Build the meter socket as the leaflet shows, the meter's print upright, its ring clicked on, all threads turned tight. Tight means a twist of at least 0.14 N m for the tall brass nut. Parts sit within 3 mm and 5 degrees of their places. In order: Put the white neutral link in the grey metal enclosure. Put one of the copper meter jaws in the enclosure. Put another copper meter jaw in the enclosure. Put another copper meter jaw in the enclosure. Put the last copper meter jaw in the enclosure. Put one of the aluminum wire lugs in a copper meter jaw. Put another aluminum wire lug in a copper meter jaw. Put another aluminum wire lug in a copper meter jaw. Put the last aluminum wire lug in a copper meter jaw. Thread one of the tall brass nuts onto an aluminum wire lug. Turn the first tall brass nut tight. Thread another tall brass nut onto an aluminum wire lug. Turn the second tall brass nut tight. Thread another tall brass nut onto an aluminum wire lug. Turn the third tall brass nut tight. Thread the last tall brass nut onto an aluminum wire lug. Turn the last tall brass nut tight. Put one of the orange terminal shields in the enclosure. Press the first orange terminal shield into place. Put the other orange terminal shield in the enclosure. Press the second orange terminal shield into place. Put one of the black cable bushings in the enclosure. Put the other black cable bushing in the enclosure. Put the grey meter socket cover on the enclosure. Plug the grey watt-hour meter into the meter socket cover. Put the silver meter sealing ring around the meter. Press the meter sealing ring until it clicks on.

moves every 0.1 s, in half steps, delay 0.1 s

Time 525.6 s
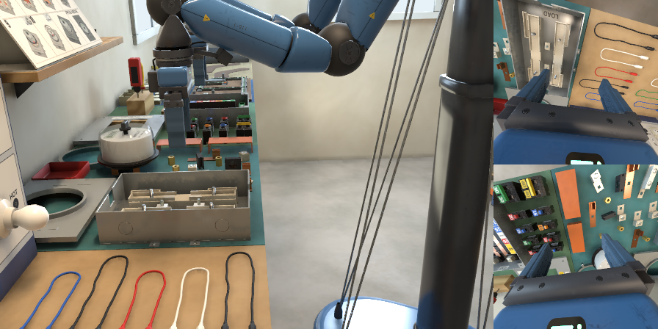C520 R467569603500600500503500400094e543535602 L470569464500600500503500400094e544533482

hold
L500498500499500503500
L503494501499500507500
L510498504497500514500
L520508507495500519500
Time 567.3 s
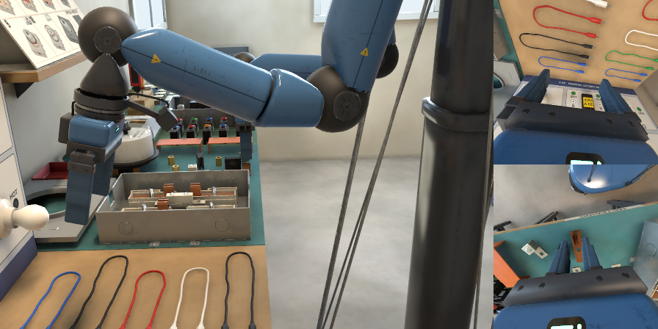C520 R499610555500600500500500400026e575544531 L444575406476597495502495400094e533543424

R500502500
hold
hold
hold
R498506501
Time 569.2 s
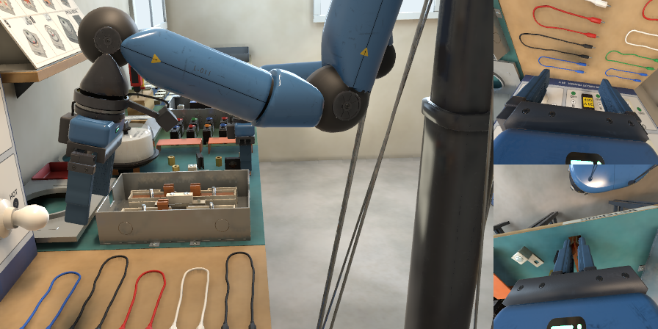C520 R498619555500600500500500400014e573545532 L444575406476597495502495400094e533543424

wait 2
R500486500500488500500
R499472498500474500500
R500460494500458500500
R498452490500444500500
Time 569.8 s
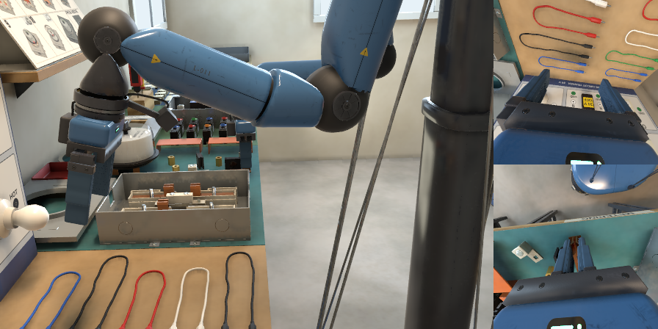C520 R498617555500600500507500400014e574544532 L444575406476597495502495400094e533543424

R493452483500436500500
R490454476500432500500
R487456468500430500500
R486462460499430498500
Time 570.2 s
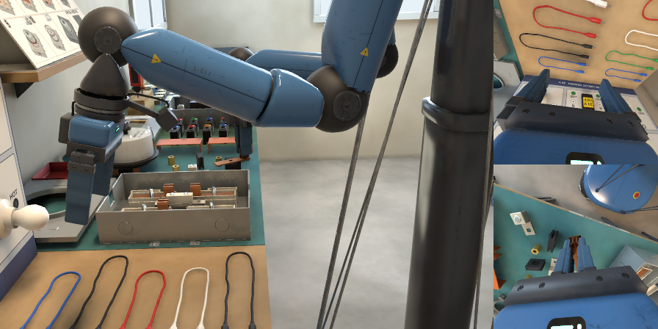C520 R497605551500600500555501416014e575544533 L444575406476597495502495400094e533543424

R483468453499430498500
R480472445498432501500
R476478436498432501500
R473484427498432501500
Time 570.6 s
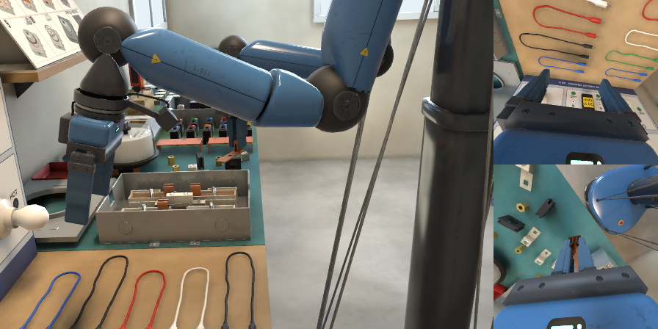C520 R493598541500600500590500456014e573545536 L444575406476597495502495400094e533543424

R470492415500432500500
R467496408500432500500
R466500404497432499500
R464504405497432499500
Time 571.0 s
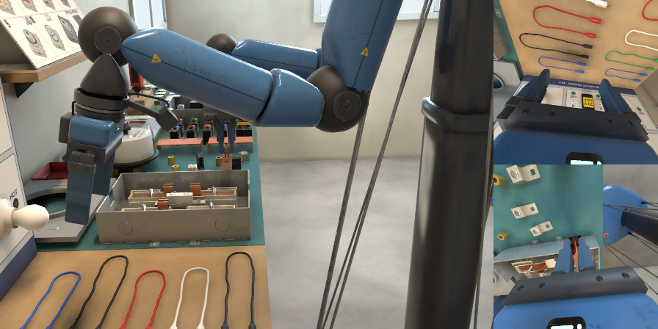C520 R486596522500600501600500509014e564546539 L444575406476597495502495400094e533543424

R464504407498432501500
R466506410498430501500
R468508416498430501500
R470508421498432501500
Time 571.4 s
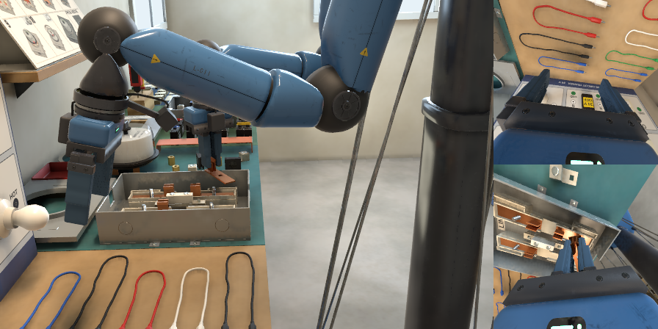C520 R479597502500600501581500558014e551546535 L444575406476597495502495400094e533543424

R474508431500432500500
R477510438500432500500
R482512451498434501500
R486512465498438501500
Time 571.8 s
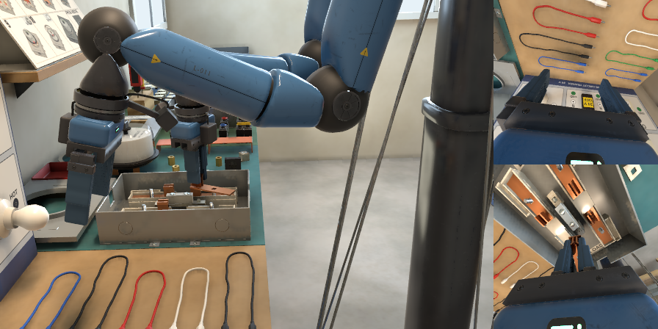C520 R473599486500600501540499592014e540545528 L444575406476597495502495400094e533543424

R491510478500450500500
R496508491500464500500
R499506498498480501500
R500504500
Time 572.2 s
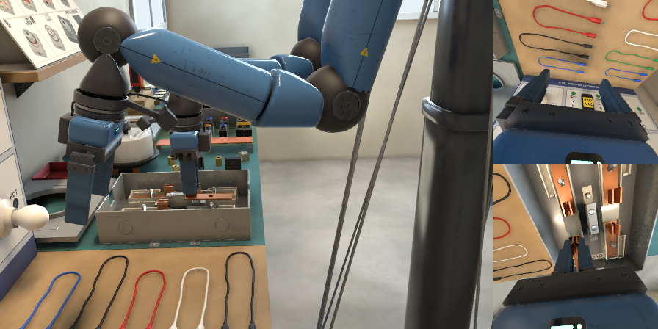C520 R471602480500600501505499600014e537544525 L444575406476597495502495400094e533543424

hold
R500500500
hold
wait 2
R502502499
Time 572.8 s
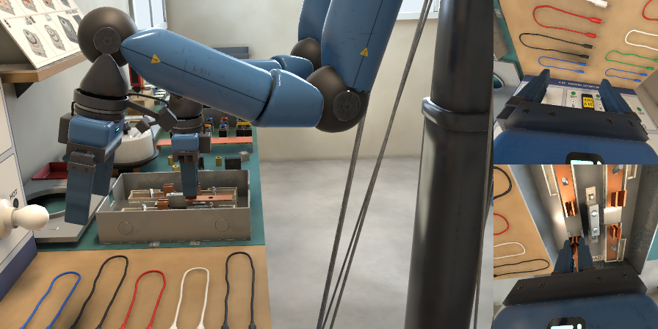C520 R470603480500600500499500600014e537544525 L444575406476597495502495400094e533543424

R500506500
R500510500
R500512500
R500514500
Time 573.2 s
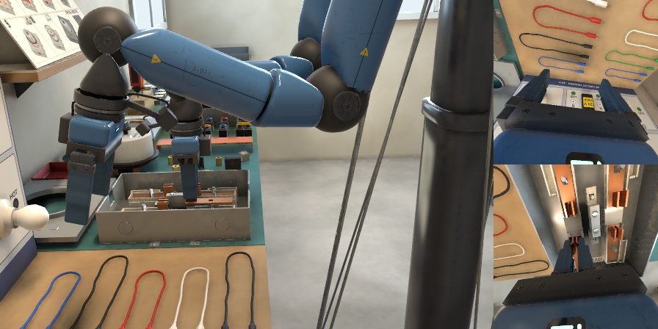C520 R470605480500600500500500600014e537544525 L444575406476597495502495400094e533543424

R500516500
R500518500
R502518499
R502514499
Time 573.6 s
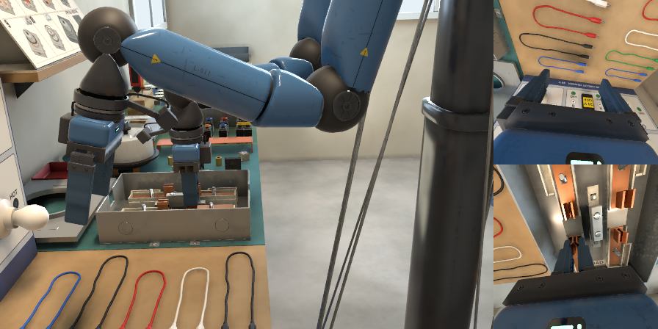C520 R470608480500600500500500600014e537544525 L444575406476597495502495400094e533543424

R500510500
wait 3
R500502500500500500512
hold
hold
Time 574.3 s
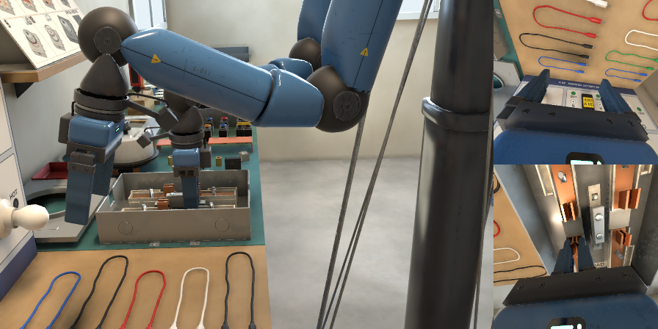C520 R470610480500600500500500600014e536544524 L444575406476597495502495400094e533543424

hold
hold
hold
R503498501
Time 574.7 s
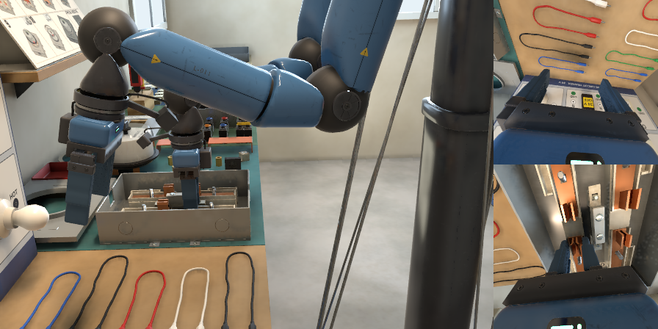C520 R470611480500600500500500600026e536544524 L444575406476597495502495400094e533543424

hold
hold
hold
R500484500
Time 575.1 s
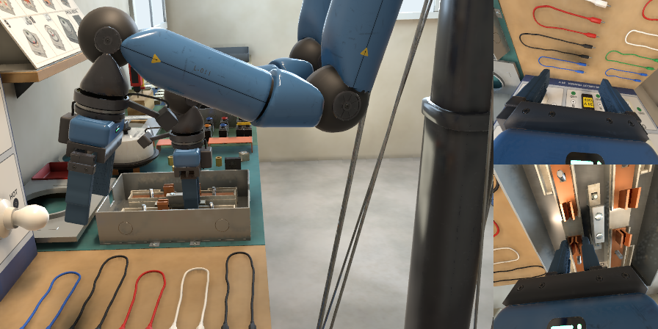C520 R471611480500600500500500600026e537544525 L444575406476597495502495400094e533543424

R498466501500502500500
R501460508500514500500
R506460519500526500512
R512466540500542500500
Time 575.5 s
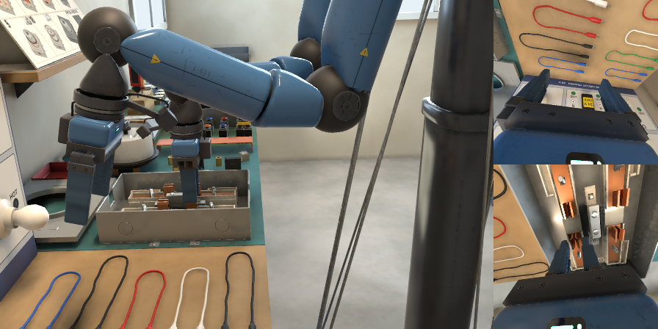C520 R471605481500600500504500600026e537544525 L444575406476597495502495400094e533543424

R517474562500554500500
R521486578500562500500
R523494588500566500500
R525500594501568497500
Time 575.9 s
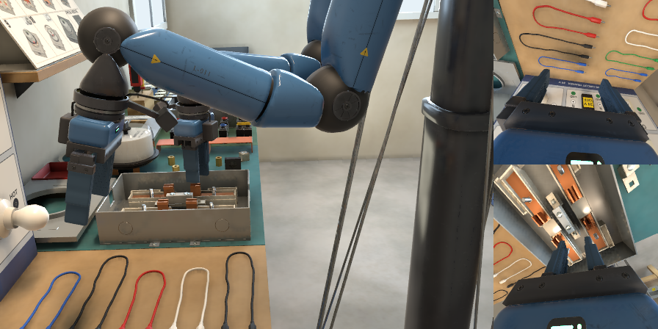C520 R474599493499600499542501591038e545546531 L444575406476597495502495400094e533543424

R526506595501566497500
R524510598500566500500
R524512598503566501500
R525514600502566499500
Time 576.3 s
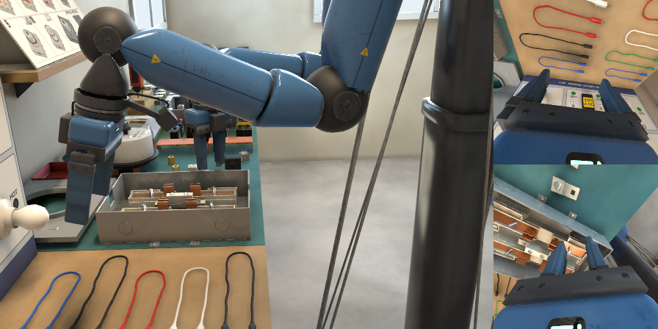C520 R479600515500600499582501558038e556546537 L444575406476597495502495400094e533543424

R525514600502566499500
R525514600502568499500
R525514600502568499500
R524514598503566501500
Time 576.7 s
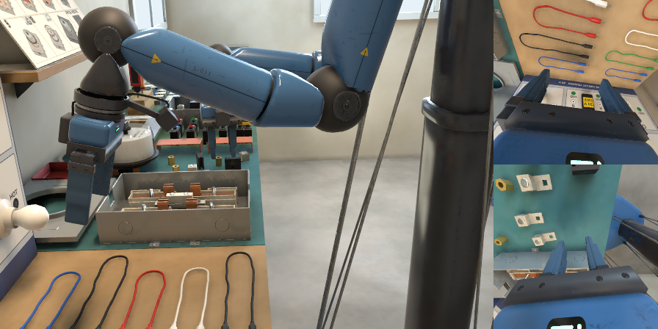C520 R485603537500600499600500509038e565546537 L444575406476597495502495400094e533543424

R524514598503566501500
R524514598502568499500
R524514596502568499500
R522514592502566499500
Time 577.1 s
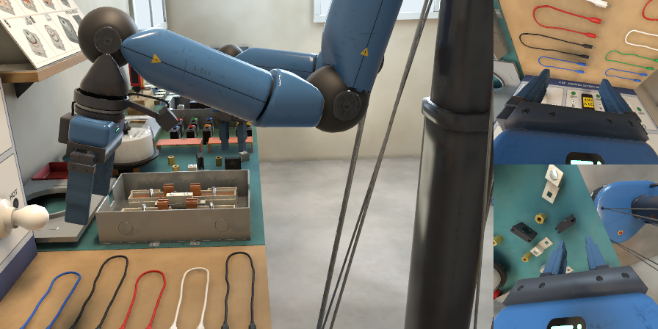C520 R491606558500600499591500458038e567546533 L444575406476597495502495400094e533543424

R521514589502562499500
R519512574502556499500
R516508560502548499500
R509506544502536499500
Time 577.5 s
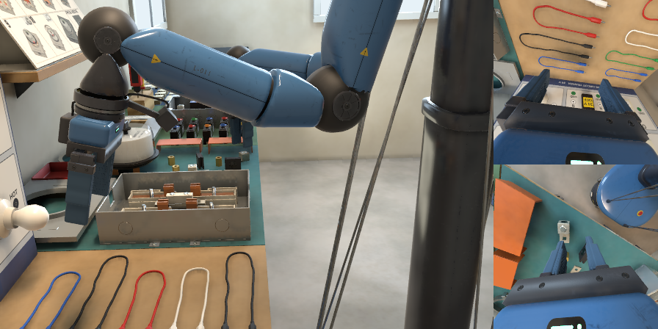C520 R496609575500600499565499424038e562546532 L444575406476597495502495400094e533543424

R504506526502526499500
R502506510502514499500
R501504502
R500504500500500500500
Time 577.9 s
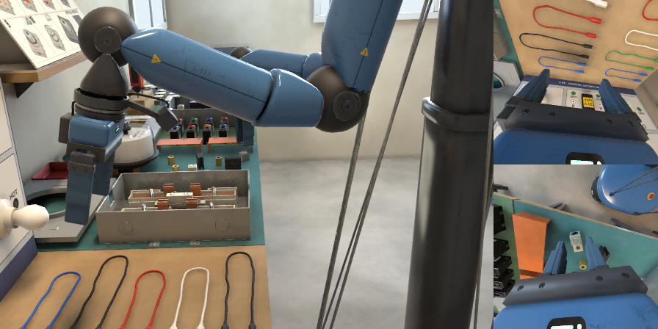C520 R498610583500600500543500410038e560546533 L444575406476597495502495400094e533543424

hold
hold
hold
R497512499
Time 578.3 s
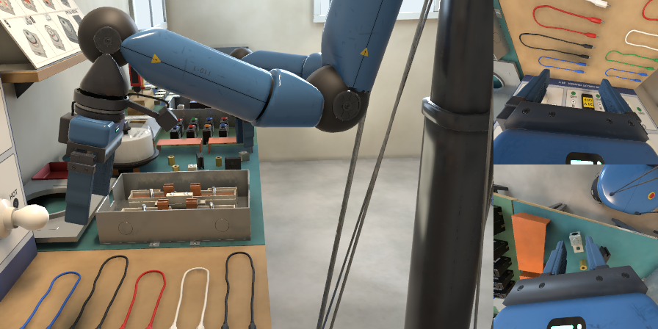C520 R498611583500600500543500410038e560546533 L444575406476597495502495400094e533543424

R495524498
R497530499
R500532500
R500528500
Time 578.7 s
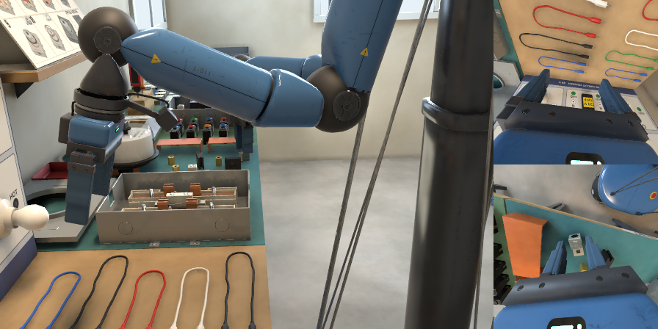C520 R497616583500600500543500410038e559546534 L444575406476597495502495400094e533543424

R500522500
R500512500
hold
hold
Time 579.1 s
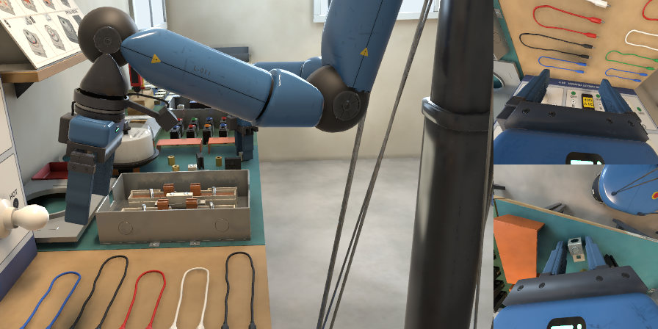C520 R497620583500600500543500410038e558546535 L444575406476597495502495400094e533543424

R500500500500500500462
hold
hold
R500498500
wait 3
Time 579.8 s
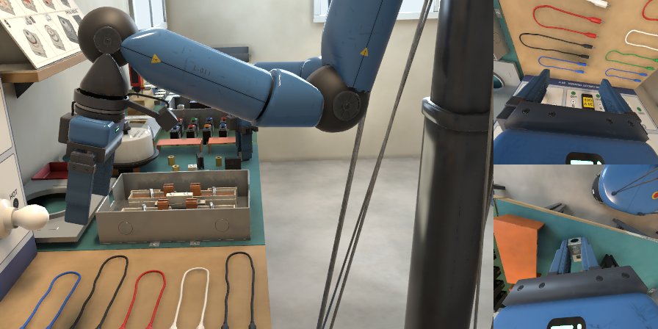C520 R497620583500600500543500410023e558546535 L444575406476597495502495400094e533543424

hold
R500482496
R500464489
R498452473500504500500
R496448452500508500500
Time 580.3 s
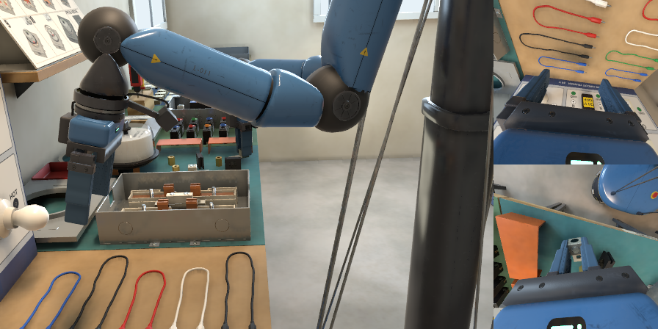C520 R497616582500600500543500410022e560546534 L444575406476597495502495400094e533543424

R494450431500510500500
R493456414498514501500
R492464406498514501500
R492472404498514501500
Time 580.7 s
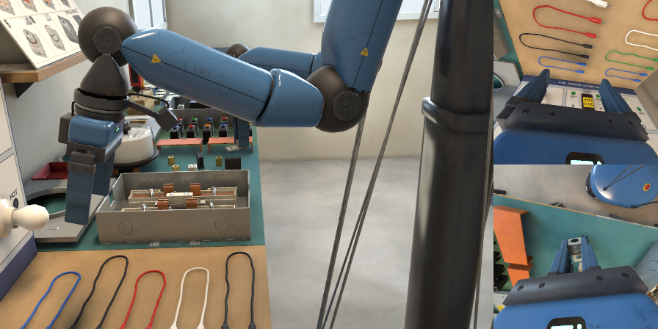C520 R496607570500600501537501407022e567546531 L444575406476597495502495400094e533543424

R491478402498516501500
R490482401498516501500
R489486399498516501500
R489488399498516501500
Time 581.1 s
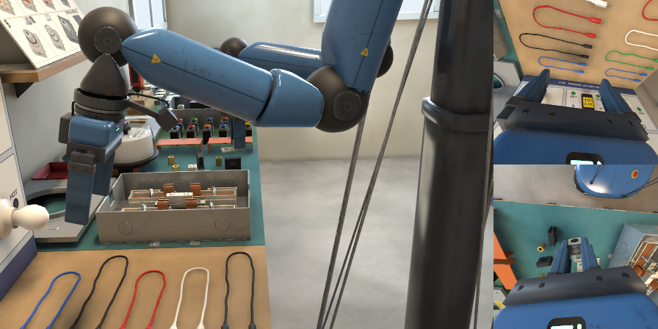C520 R493600546500600501524501403022e573545535 L444575406476597495502495400094e533543424

R489492399497516499500
R489496397497516499500
R489500399498516501500
R488504401498514501500
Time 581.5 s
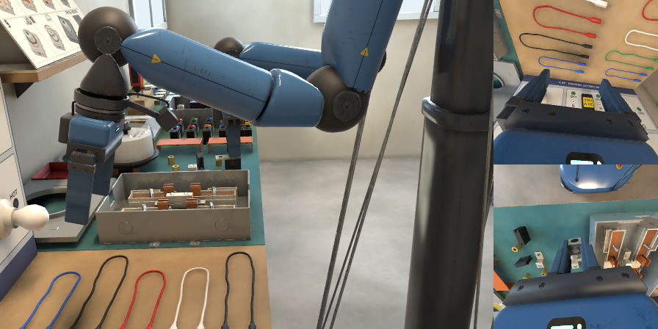C520 R491598523500600501512501401022e569545540 L444575406476597495502495400094e533543424

R490510411497514499500
R492516428497512499500
R493522451498508501500
R496522474
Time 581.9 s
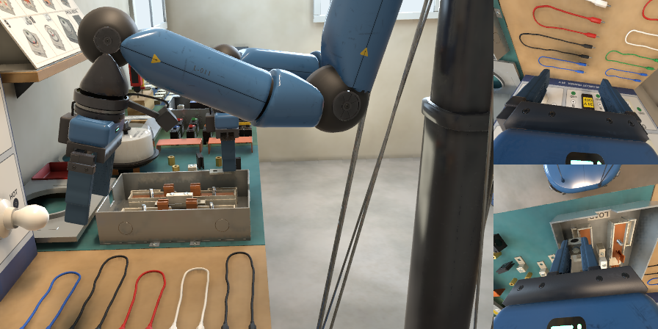C520 R489600504500600500502500400022e561546540 L444575406476597495502495400094e533543424

R498516490
R499510498
hold
R500502500
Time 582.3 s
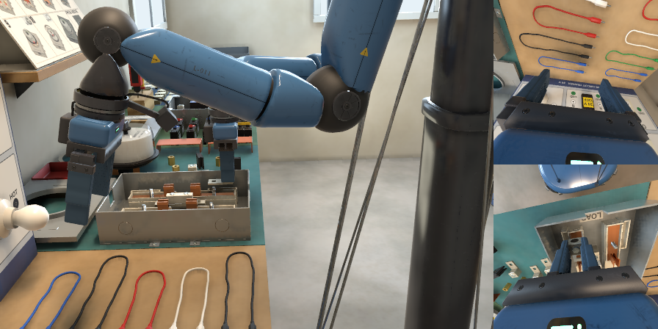C520 R489604501500600500500500400022e559546539 L444575406476597495502495400094e533543424

hold
hold
hold
R499502498
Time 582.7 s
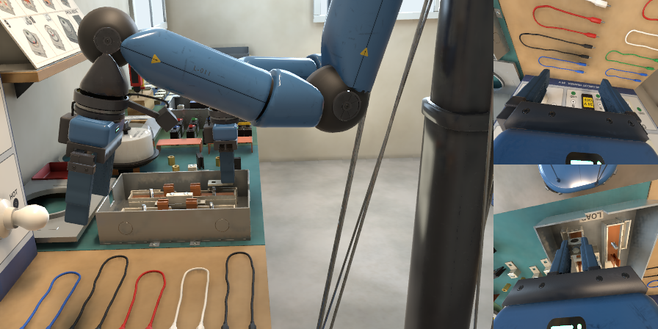C520 R489604501500600500501500400022e559546539 L444575406476597495502495400094e533543424

R499506498500502500500
R499510498
R500516500
R500520500
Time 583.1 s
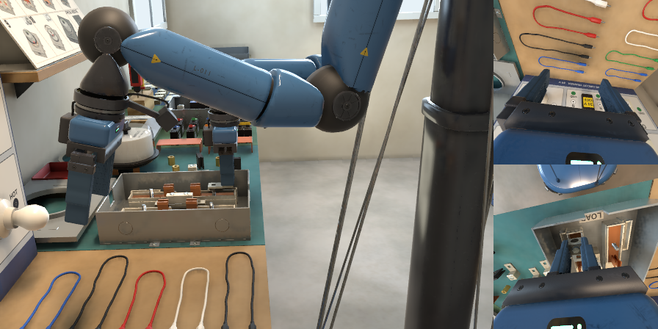C520 R489606501500600500500500400022e559546539 L444575406476597495502495400094e533543424

R500522500
R500518500
R500514500
hold
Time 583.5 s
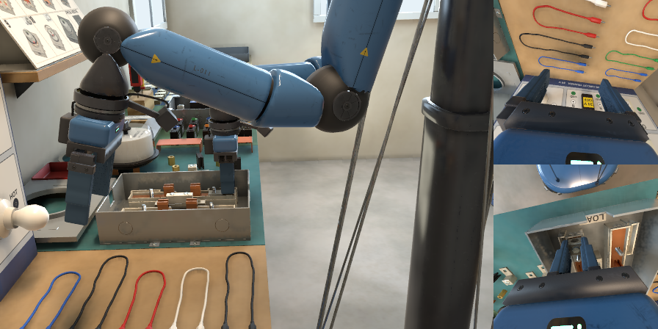C520 R489611501500600500500500400022e559546539 L444575406476597495502495400094e533543424

R500502500
hold
hold
R500502500500500500510
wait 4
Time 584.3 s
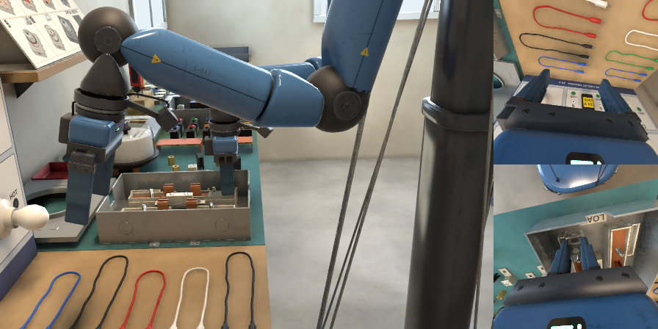C520 R489611501500600500500500400028e558546539 L444575406476597495502495400094e533543424

hold
hold
hold
R502482499
R501464502
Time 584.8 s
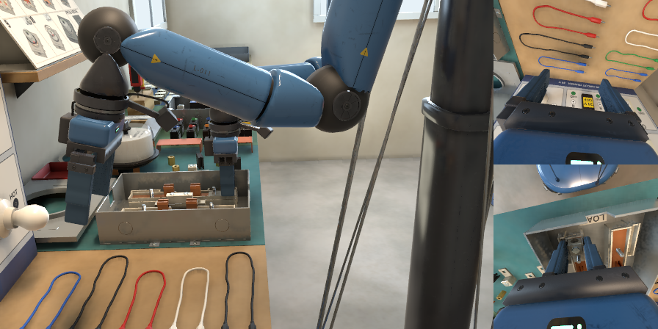C520 R489611501500600500500500400032e558546539 L444575406476597495502495400094e533543424

R499456513500496500500
R495456530500492500505
R485466554500490500500
R474476575502490499500
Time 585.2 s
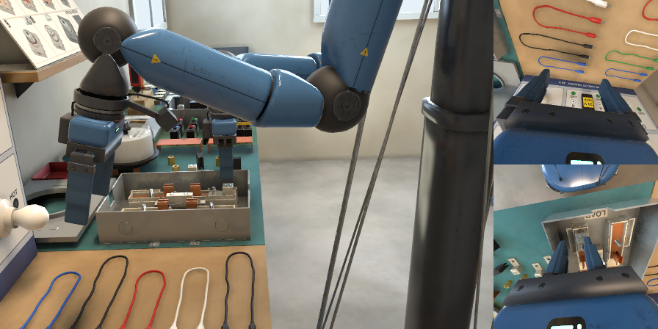C520 R488603504500600500503500400032e560546539 L444575406476597495502495400094e533543424

R458488582502492499500
R441498578500492500500
R423510566500490500500
R414518548502492499500
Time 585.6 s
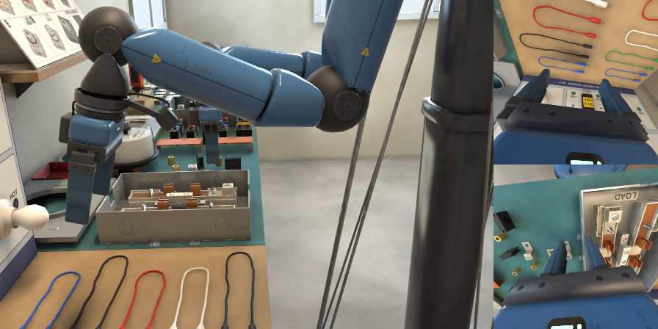C520 R477600522500600499511499401037e557546538 L444575406476597495502495400094e533543424

R421528530502494499500
R435536515503494501500
R460536508
R484530502501498502500
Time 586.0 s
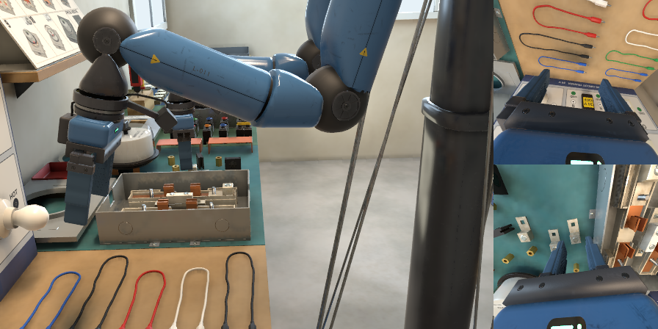C520 R462606528501600500515500401037e542545536 L444575406476597495502495400094e533543424

R496520500
R499510498
R500504500
R500502500
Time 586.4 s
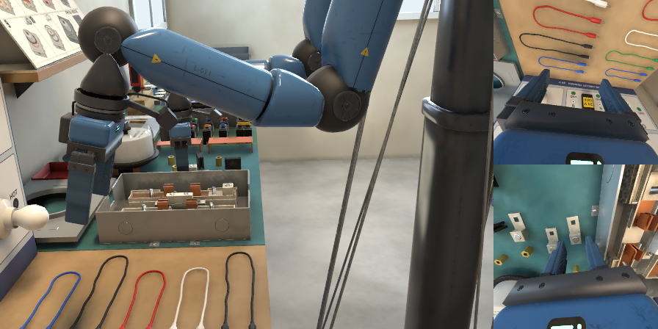C520 R460611528500600500516500401037e539545536 L444575406476597495502495400094e533543424

hold
hold
hold
R500510500
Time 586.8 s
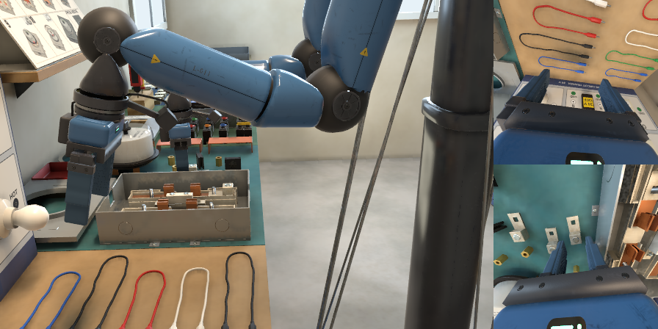C520 R460611528500600500516500401037e539545536 L444575406476597495502495400094e533543424

R499524498500502500500
R497530499
R498532501
R500528500
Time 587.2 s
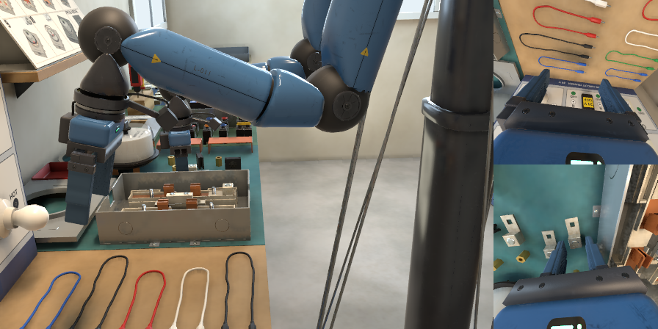C520 R459616528500600500515500401037e538545536 L444575406476597495502495400094e533543424

R502522499
R502512499
hold
hold
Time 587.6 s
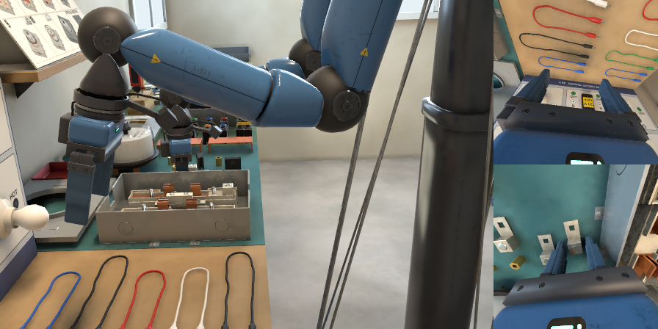C520 R460620528500600500515500401037e537545535 L444575406476597495502495400094e533543424

R501500502500500500462
hold
R500500500
hold
hold
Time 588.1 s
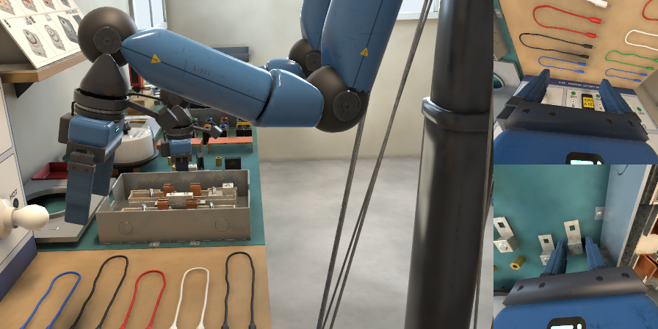C520 R460620528500600500515500401037e537545535 L444575406476597495502495400094e533543424

hold
hold
hold
R500480500
R499460498
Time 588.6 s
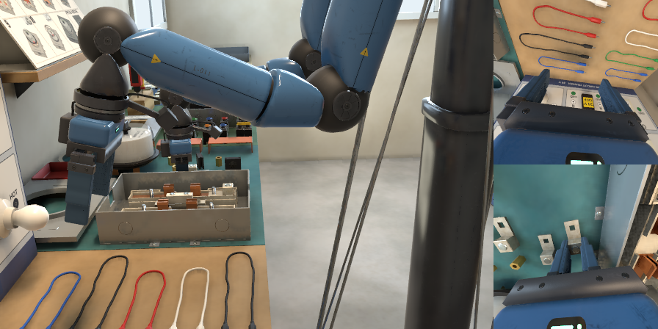C520 R460620528500600500515500401022e537545535 L444575406476597495502495400094e533543424

R495440493500502500500
R491428484500504500500
R482424471500506500500
R471432456499506498500
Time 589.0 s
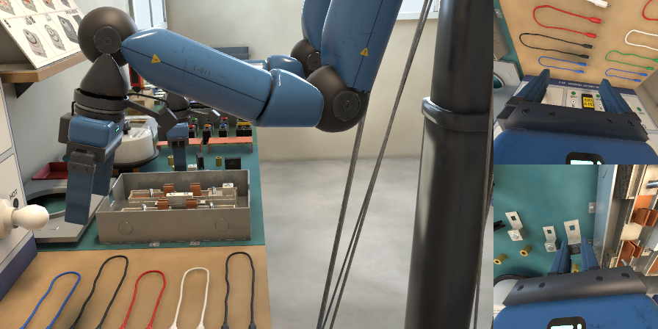C520 R458608526500600500514500401022e538545535 L444575406476597495502495400094e533543424

R462450438499506498500
R456472423500506500500
R454492413500506500500
R457508410500506500500
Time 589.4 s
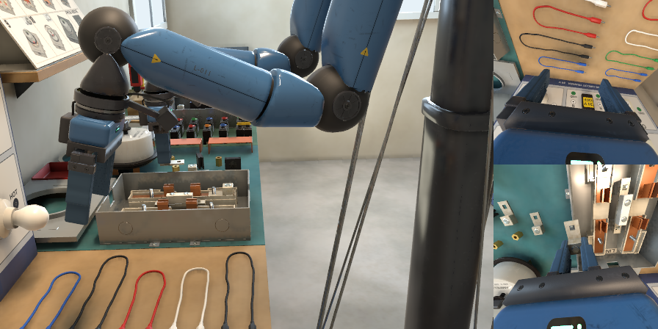C520 R451597513500600500509500400022e528542531 L444575406476597495502495400094e533543424

R461516408498506501500
R465518408498506501500
R471518417498506501500
R478518429499504503500
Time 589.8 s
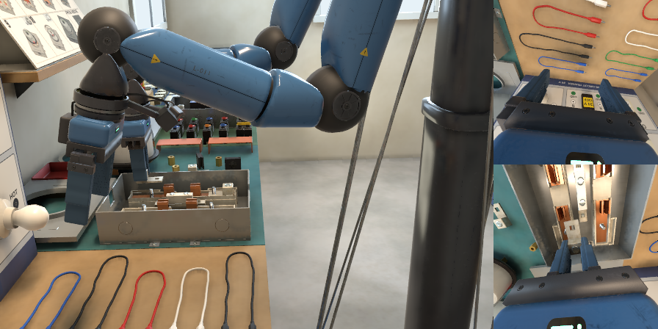C520 R442600493501600501504500400022e515536522 L444575406476597495502495400094e533543424

R485514448499504503500
R490510465500504500500
R495508483
R499504496498502501500
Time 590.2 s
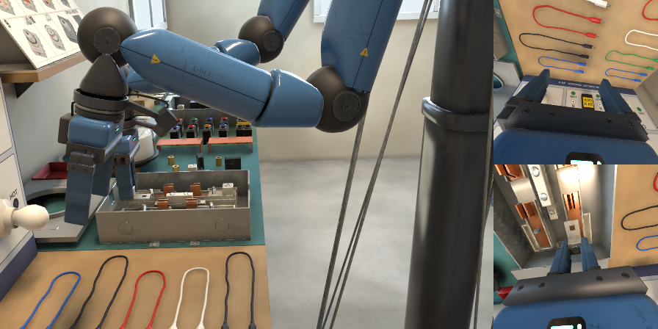C520 R438604481500600501501501400022e508530515 L444575406476597495502495400094e533543424

R501502502
hold
hold
hold
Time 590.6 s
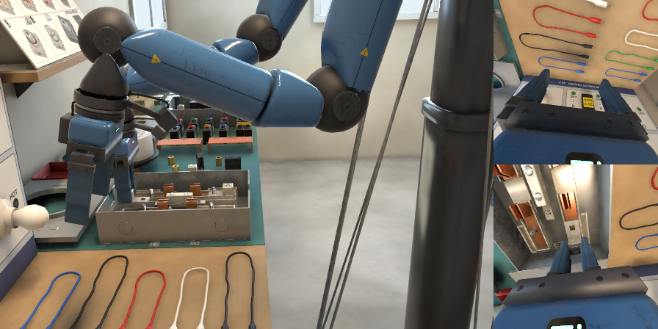C520 R437604480500600500500500400022e508530514 L444575406476597495502495400094e533543424

R500504500
R500508500
R500510500
R500514500
